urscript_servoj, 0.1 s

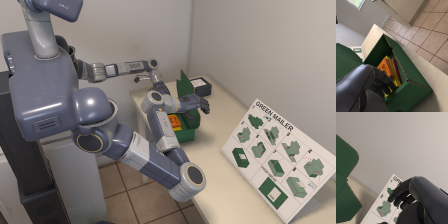R joints 34 56 -86 119 -7 -91 71, 522 -89 259, 52 -4 -85, 85 -7 53, 38, tips 15 20 124, 21 74 125, 4 74 125, -12 74 122, -28 76 109. L joints 43 60 -69 47 98 -85 -116, 558 250 68, 23 -14 -96, 29 96 -7, 38, tips 15 -20 124, 21 -73 126, 4 -74 126, -13 -74 122, -27 -76 109. Torso joints 720. Base. Camera -25 -754 881, 42 69 -59, 86 -51 2
servoj([0.6002, 0.9856, -1.5093, 2.0741, -0.1206, -1.5828, 1.2359]) # right
rq_move(153) # right
set_thumb([0.015, 0.020, 0.124]) # right
set_index([0.021, 0.074, 0.125]) # right
set_middle([0.004, 0.074, 0.125]) # right
set_ring([-0.012, 0.074, 0.122]) # right
set_little([-0.028, 0.076, 0.109]) # right
servoj([0.7568, 1.0548, -1.2039, 0.8214, 1.7176, -1.4806, -2.0214]) # left
rq_move(154) # left
set_thumb([0.015, -0.020, 0.124]) # left
set_index([0.021, -0.073, 0.126]) # left
set_middle([0.004, -0.074, 0.126]) # left
set_ring([-0.013, -0.074, 0.122]) # left
set_little([-0.027, -0.076, 0.109]) # left
set_torso([0.720])
set_base([0.000, 0.000, 0.0000])

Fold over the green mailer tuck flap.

set_middle([0.004, 0.073, 0.125]) # right
set_ring([-0.012, 0.073, 0.122]) # right
servoj([0.7579, 1.0552, -1.2044, 0.8231, 1.7171, -1.4799, -2.0202]) # left
rq_move(175) # left
set_thumb([0.015, -0.024, 0.124]) # left
set_index([0.021, -0.068, 0.126]) # left
set_middle([0.004, -0.069, 0.126]) # left
set_ring([-0.013, -0.068, 0.122]) # left
set_little([-0.027, -0.072, 0.109]) # left
set_base([0.000, 0.000, 0.0001])
